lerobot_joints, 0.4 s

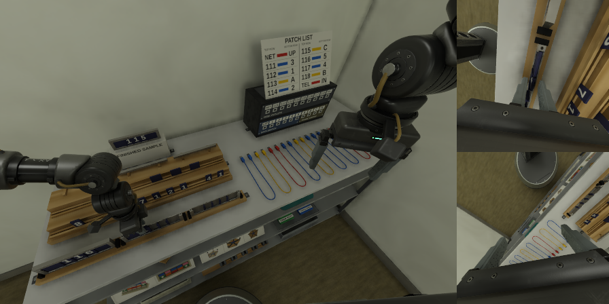R joints 142 43 -112 141 -70 35 -155, 350 -263 405, 0 0 -100, 30 95 0, 110. L joints 83 43 -114 123 -68 -20 98, 383 280 75, 0 0 -100, 94 34 0, 22. Torso joints 890. Camera 130 -5 706, 68 -4 -73, -6 -100 0
{"right_j1.pos": 142.3, "right_j2.pos": 42.6, "right_j3.pos": -111.7, "right_j4.pos": 140.9, "right_j5.pos": -69.7, "right_j6.pos": 35.2, "right_j7.pos": -155.4, "right_grip.pos": 100, "left_j1.pos": 82.9, "left_j2.pos": 42.9, "left_j3.pos": -113.5, "left_j4.pos": 123.4, "left_j5.pos": -68.5, "left_j6.pos": -19.5, "left_j7.pos": 97.6, "left_grip.pos": 20, "t1.pos": 890.4}

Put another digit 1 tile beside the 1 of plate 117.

{"right_j1.pos": 141.6, "right_j2.pos": 42.7, "right_j3.pos": -112.0, "right_j4.pos": 141.1, "right_j5.pos": -69.6, "right_j6.pos": 34.3, "right_j7.pos": -155.3, "right_grip.pos": 100, "left_j1.pos": 86.3, "left_j2.pos": 42.0, "left_j3.pos": -113.2, "left_j4.pos": 121.4, "left_j5.pos": -69.1, "left_j6.pos": -15.3, "left_j7.pos": 96.9, "left_grip.pos": 20, "t1.pos": 894.6}
